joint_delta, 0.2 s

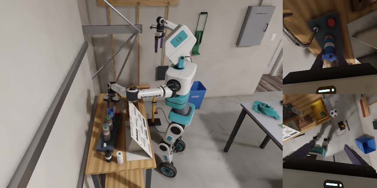R joints 162 30 -117 80 -33 115 -132, 328 -189 541, 0 0 -100, 0 -100 0, 128. L joints 100 50 -112 81 -97 93 -45, 502 436 124, -10 37 -93, -97 -26 0, 42. Torso joints 392. Base. Camera -220 1298 1105, 36 -74 -57, -89 -45 1

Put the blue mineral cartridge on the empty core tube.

L499500500500500499500516 B500500500
